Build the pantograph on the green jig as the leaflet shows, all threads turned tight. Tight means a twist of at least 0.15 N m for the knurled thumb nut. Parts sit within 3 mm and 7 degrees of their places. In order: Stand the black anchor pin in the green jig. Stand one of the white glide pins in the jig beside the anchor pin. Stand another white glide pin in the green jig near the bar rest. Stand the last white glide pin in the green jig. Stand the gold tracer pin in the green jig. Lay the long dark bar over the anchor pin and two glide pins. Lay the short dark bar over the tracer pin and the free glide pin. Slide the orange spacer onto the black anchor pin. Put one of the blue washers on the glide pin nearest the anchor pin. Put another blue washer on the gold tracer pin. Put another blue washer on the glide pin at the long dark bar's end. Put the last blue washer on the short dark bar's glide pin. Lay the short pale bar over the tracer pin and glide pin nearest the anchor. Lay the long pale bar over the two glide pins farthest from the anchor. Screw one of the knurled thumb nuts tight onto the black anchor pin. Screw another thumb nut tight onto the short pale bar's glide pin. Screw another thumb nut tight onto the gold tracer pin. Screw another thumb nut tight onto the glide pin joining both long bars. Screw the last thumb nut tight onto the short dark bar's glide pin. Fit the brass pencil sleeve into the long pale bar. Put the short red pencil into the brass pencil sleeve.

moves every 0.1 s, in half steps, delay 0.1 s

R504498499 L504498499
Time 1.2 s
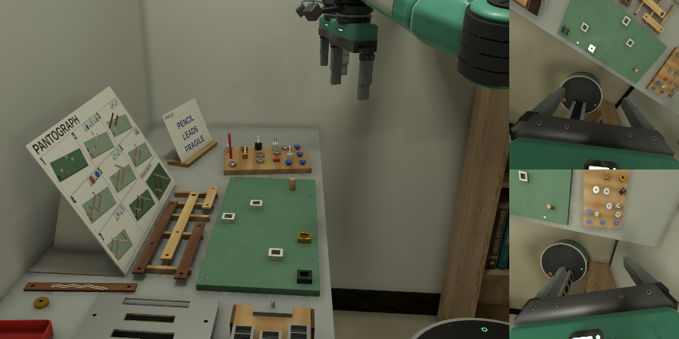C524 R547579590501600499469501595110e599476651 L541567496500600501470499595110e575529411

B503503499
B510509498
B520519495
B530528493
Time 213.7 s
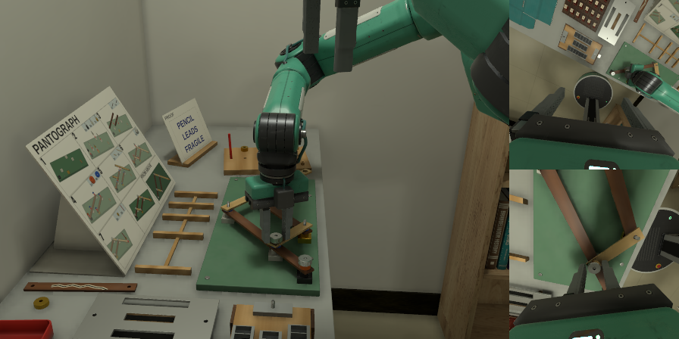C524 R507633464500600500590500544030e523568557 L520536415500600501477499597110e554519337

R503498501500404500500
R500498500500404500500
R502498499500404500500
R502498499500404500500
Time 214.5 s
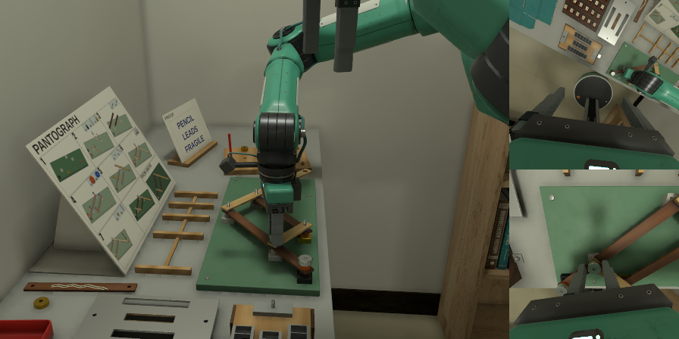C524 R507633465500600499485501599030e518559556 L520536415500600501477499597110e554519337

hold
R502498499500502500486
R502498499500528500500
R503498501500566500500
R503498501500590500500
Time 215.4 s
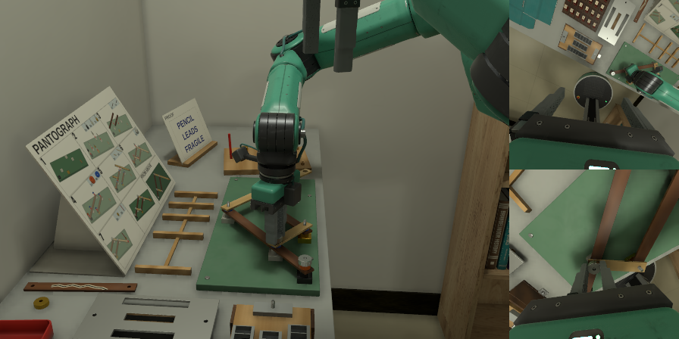C524 R507633465500600500555500583022e521564557 L520536415500600501477499597110e554519337

R504498499500596500500
R504498499500596500504
R504498499500596500500
R502498499500596500500
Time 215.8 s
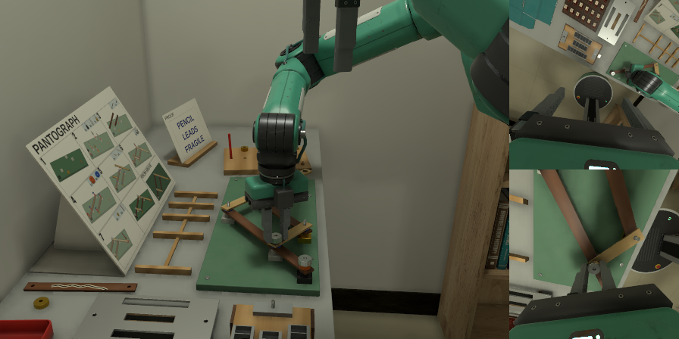C524 R507633465500600500596500529022e523569557 L520536415500600501477499597110e554519337

R502498499498596501500
R502498499499596503500
R504498499501596502500
R502498499500596500500
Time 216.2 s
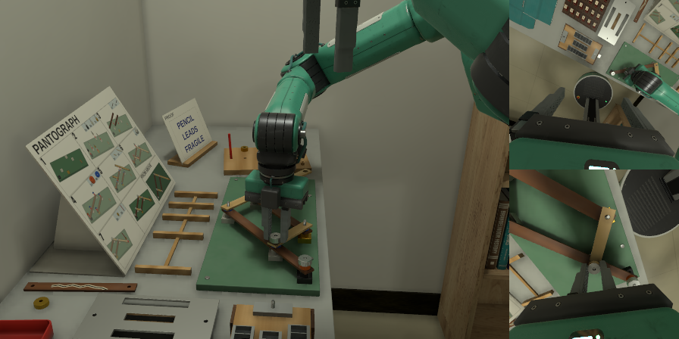C524 R507633465499600500588500453022e528577556 L520536415500600501477499597110e554519337

R502498499498596501500
R502498499498596501500
R502498499500596500500
R502498499500598500500
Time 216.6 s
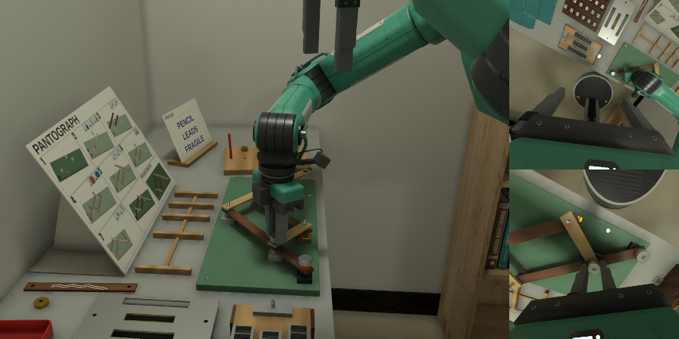C524 R507633465500600500537500407022e532583555 L520536415500600501477499597110e554519337

R502498499501596502500
R503498501501596502500
R503498501500596500500
R503498501500596500500
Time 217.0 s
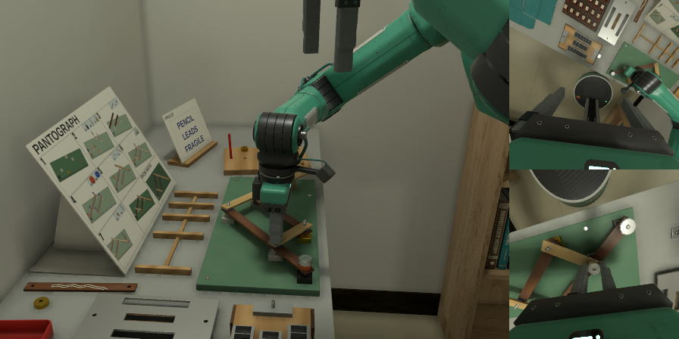C524 R507633465500600500469500405022e537590553 L520536415500600501477499597110e554519337

R503498501500596500500
R503498501500596500500
R503498501500596500500
R503498501502596499500
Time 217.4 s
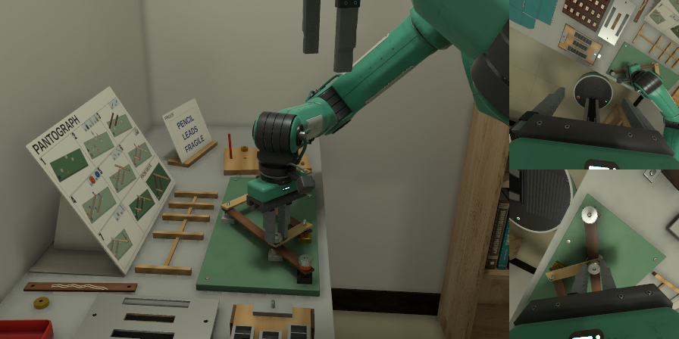C524 R507632464500600499420499440022e542595551 L520536415500600501477499597110e554519337

R504498501502596499500
R504498501501596502500
R504498501501594502500
R504498501500564500500
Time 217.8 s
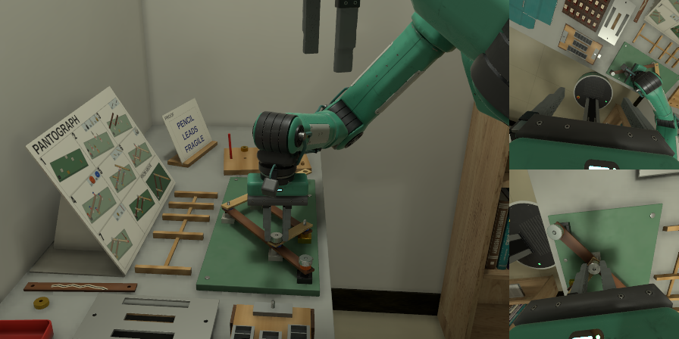C524 R507632464499600500400499506022e548602546 L520536415500600501477499597110e554519337

R503500501499526498500
hold
hold
hold
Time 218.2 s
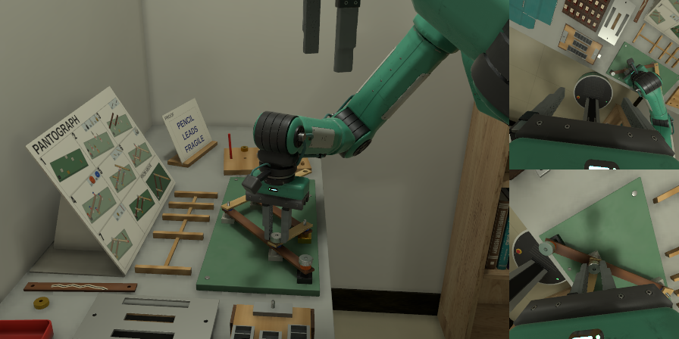C524 R507633465499600499406500534022e552605543 L520536415500600501477499597110e554519337

R504498501502494499510
R503498501502462499508
R502496499500426500500
R500496500500406500500
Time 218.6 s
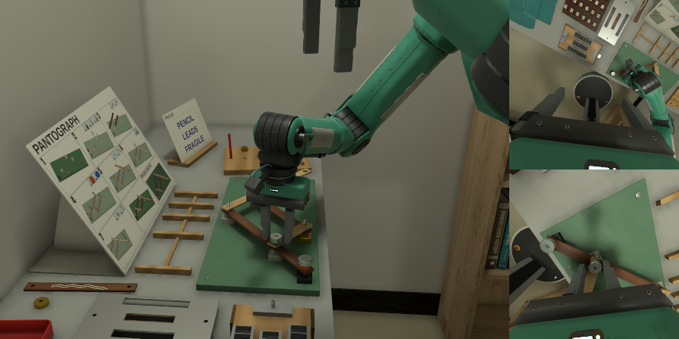C524 R507633465500600500403500524031e551604544 L520536415500600501477499597110e554519337

R500498500500404500500
R500498500499404498500
R502498499499406498500
R503498501500404500500
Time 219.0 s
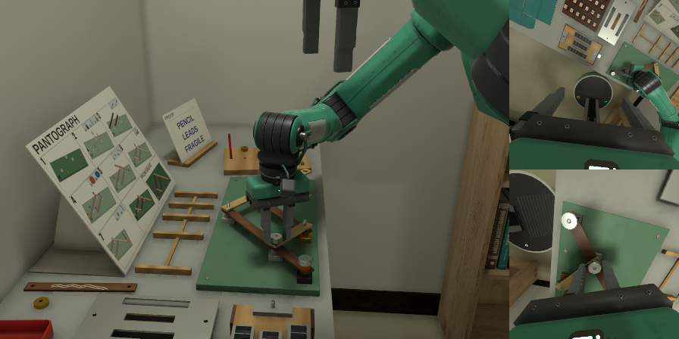C524 R507632465500600500414500450030e541595550 L520536415500600501477499597110e554519337

R503498501500404500500
R502496499500404500500
R502496499500404500500
R502498499500404500500
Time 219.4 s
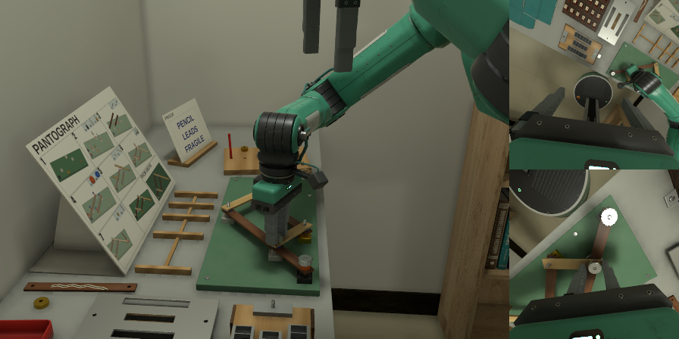C524 R507632465499600500458500409030e537589553 L520536415500600501477499597110e554519337

R502498499499404498500
R501498502499406498500
R500496500500406500500
R502498499500404500500
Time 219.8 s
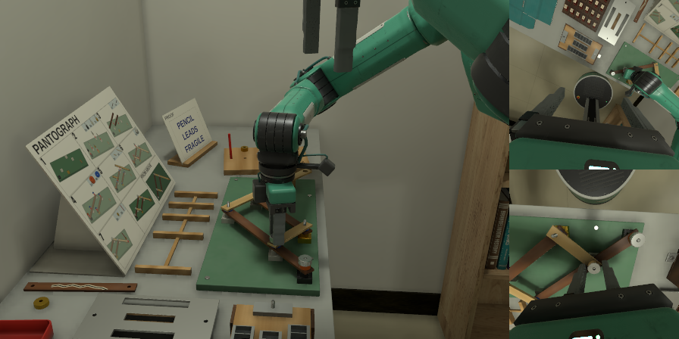C524 R507632465500600500526500403030e531582555 L520536415500600501477499597110e554519337

R502498499500404500500
R502498499500404500500
R502496499500404500500
R502496499500406500500
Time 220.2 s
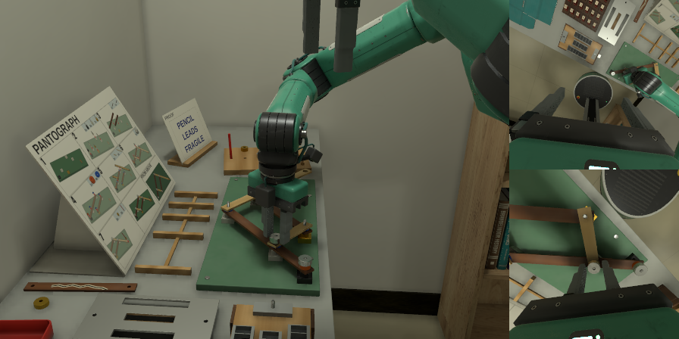C524 R507632465499600500582501442030e527576556 L520536415500600501477499597110e554519337

R503498501500404500500
R502498499500404500500
R502498499500404500500
R500498500500404500500
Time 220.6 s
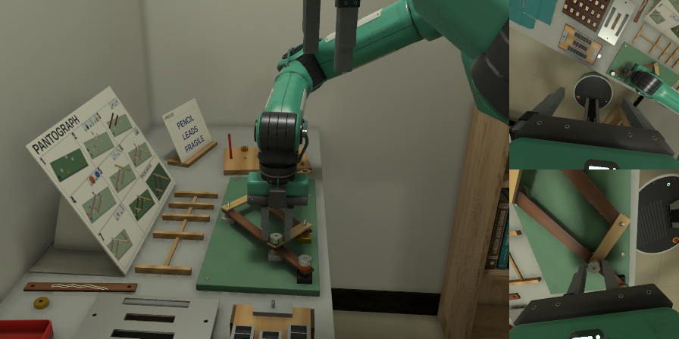C524 R507632464499600500599501516030e523569557 L520536415500600501477499597110e554519337

R501498502500404500500
R502496499502404499500
R502496499502404499500
R502498499500404500500
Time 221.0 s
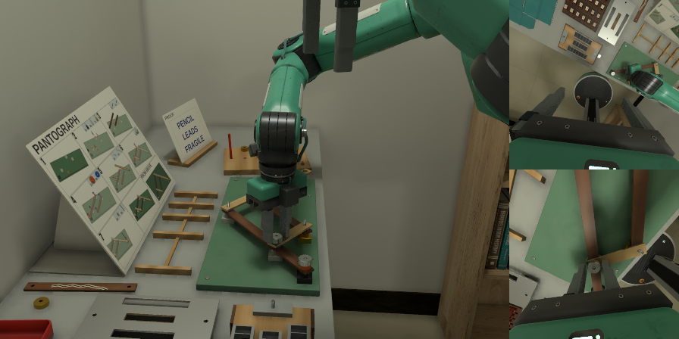C524 R507632465499600500572501570030e521564557 L520536415500600501477499597110e554519337

R503498501500404500500
R502498499500404500500
R502498499500412500500
R502498499500446500500
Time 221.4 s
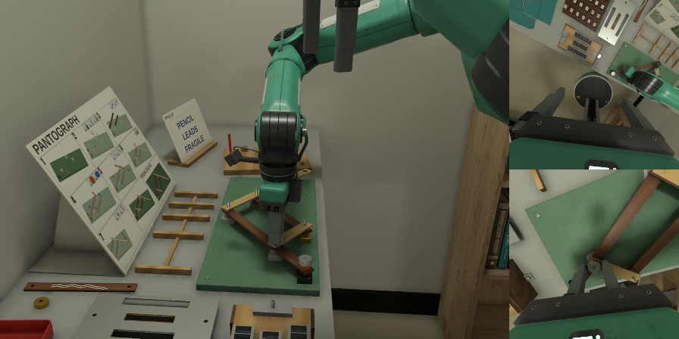C524 R507632465499600500510500599030e518559556 L520536415500600501477499597110e554519337

hold
hold
R502498499500500500486
R502498499500524500500
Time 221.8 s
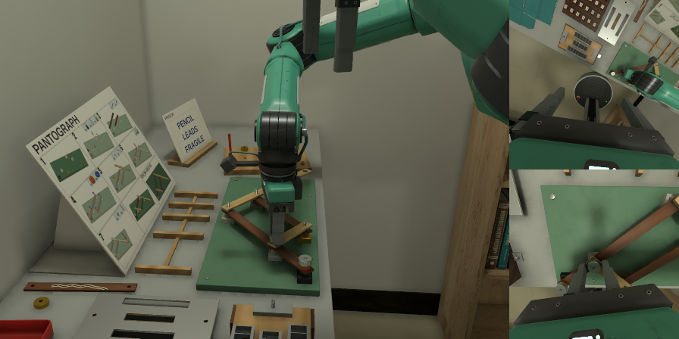C524 R507632465499600500487500599029e518558556 L520536415500600501477499597110e554519337

R502498499500562500500
R502498499500588500500
R503498501500596500493
R503498501500596500500
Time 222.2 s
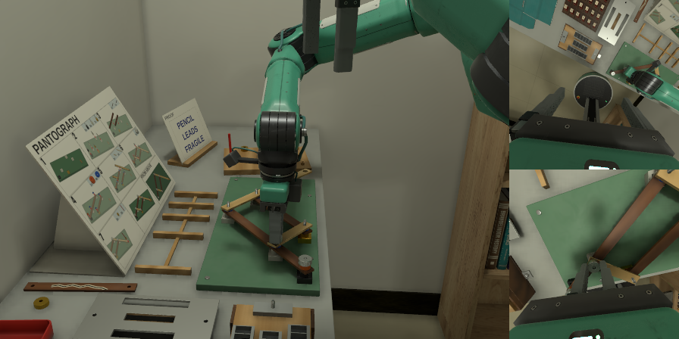C524 R507632465500600500531500595022e519562556 L520536415500600501477499597110e554519337

R503500501500596500500
R503500501500596500500
R503500501500596500500
R503500501500596500500
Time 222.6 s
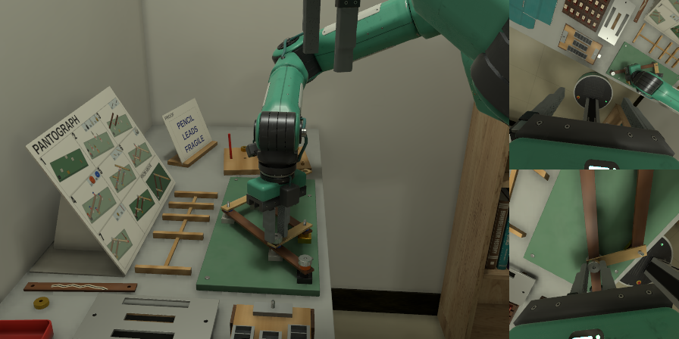C524 R507632465499600500580501560022e522566557 L520536415500600501477499597110e554519337

R503500501500596500500
R503500501500596500500
R503500501500596500500
R503500501500596500500
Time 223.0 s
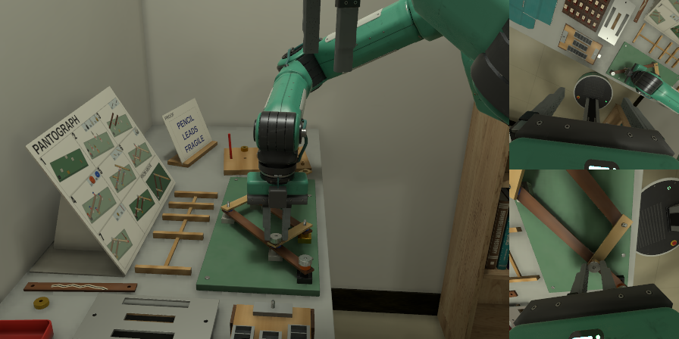C524 R507632465500600500599500486022e526573557 L520536415500600501477499597110e554519337

R503500501500594500500
R502500499500596500500
R502500499500596500500
R502500499500596500500
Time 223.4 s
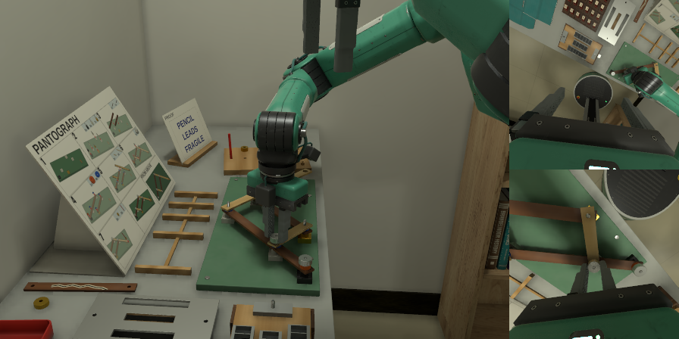C524 R507632465500600500567500426022e529579556 L520536415500600501477499597110e554519337

R504500501500594500500
R504500501501596502500
R503500501501596502500
R503500501500596500500
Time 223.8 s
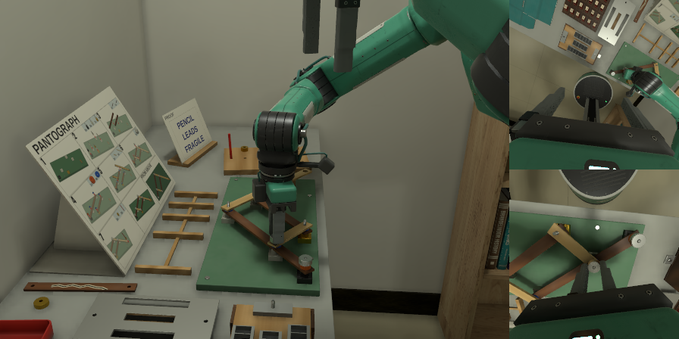C524 R507632465499600500504500400022e534585555 L520536415500600501477499597110e554519337

R503500501500596500500
R503500501500596500500
R504500501502596499500
R504502501500596500500
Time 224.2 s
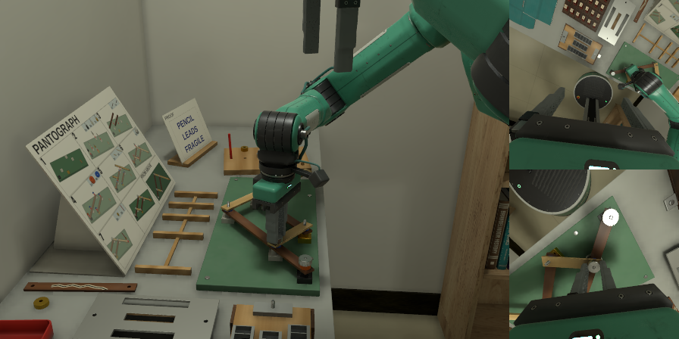C524 R507632465499600499446499416022e538590553 L520536415500600501477499597110e554519337

R504502501500594500500
R504502499500594500500
R504502499499596498500
R504502499499598498500
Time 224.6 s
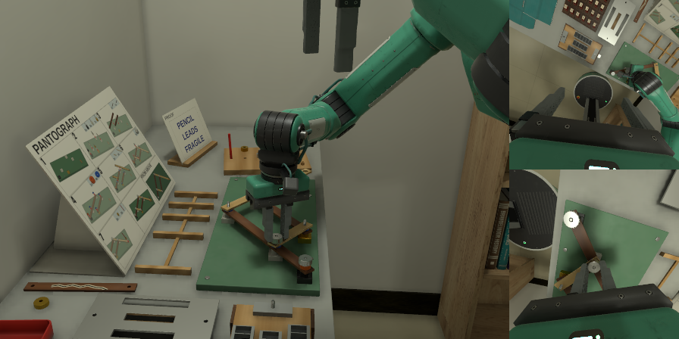C524 R507632465499600500403499478022e546599548 L520536415500600501477499597110e554519337

R504502501500596500500
R504502501500568500500
R504502501500530500500
hold
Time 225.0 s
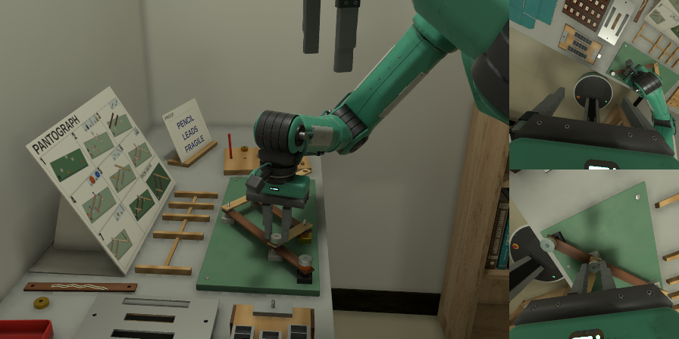C524 R507632465499600500405499531022e551604544 L520536415500600501477499597110e554519337

hold
R502502499501488497510
R502502499501454497508
R502502499500420500500
